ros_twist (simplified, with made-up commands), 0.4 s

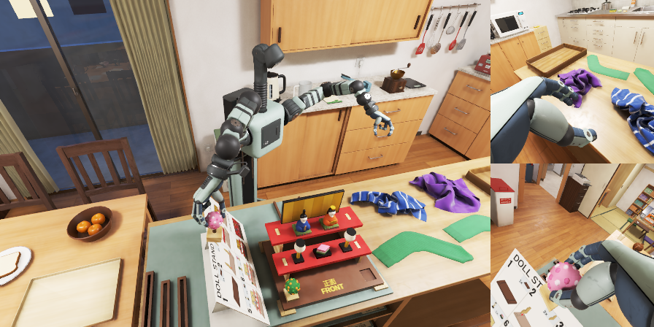R 459 -603 401, 39 -11 -91, -23 -97 2, 39, tips 13 11 104, 20 62 105, 5 64 105, -8 36 47. L 524 399 261, 39 -51 -77, -79 -61 0, 50, tips 13 -8 105, 20 -71 106, 6 -71 106, -8 -34 55. Base. Camera 857 -828 942, -59 52 -62, 68 73 -3

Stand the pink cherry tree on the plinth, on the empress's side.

right_twist: {linear: {x: -0.003, y: 0.006, z: 0.004}, angular: {x: 0.00, y: 0.00, z: 0.00}}
right_gripper: {position: 0.024}
right_thumb: {thumb_x: 0.005, thumb_y: 0.001, thumb_z: 0.000}
right_index: {index_x: 0.000, index_y: 0.000, index_z: 0.000}
right_middle: {middle_x: 0.000, middle_y: 0.002, middle_z: 0.003}
right_ring: {ring_x: 0.000, ring_y: 0.000, ring_z: 0.000}
left_twist: {linear: {x: -0.003, y: 0.006, z: -0.001}, angular: {x: 0.00, y: 0.00, z: 0.00}}
left_gripper: {position: 0.051}
left_thumb: {thumb_x: 0.000, thumb_y: 0.000, thumb_z: 0.000}
left_index: {index_x: 0.000, index_y: 0.000, index_z: 0.000}
left_middle: {middle_x: 0.000, middle_y: 0.000, middle_z: 0.000}
left_ring: {ring_x: 0.000, ring_y: 0.000, ring_z: 0.000}
cmd_vel: {linear: {x: 0.040, y: 0.097}, angular: {z: 0.399}}
